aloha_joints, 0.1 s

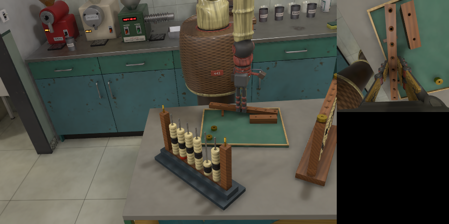R joints -14 25 44 107 1 4 124, 407 95 40, -1 0 -100, 93 -36 -1, 25. Torso joints 417. Base. Camera 1549 -78 781, -83 -12 -54, -6 99 -12
[-0.245, 0.444, 0.771, 1.868, 0.015, 0.061, 2.169, 0.19, 0.417, 0.000, 0.000, 0.000]

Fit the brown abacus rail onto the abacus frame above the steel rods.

[-0.238, 0.415, 0.755, 1.885, 0.009, 0.089, 2.168, 0.10, 0.417, 0.000, 0.000, 0.000]
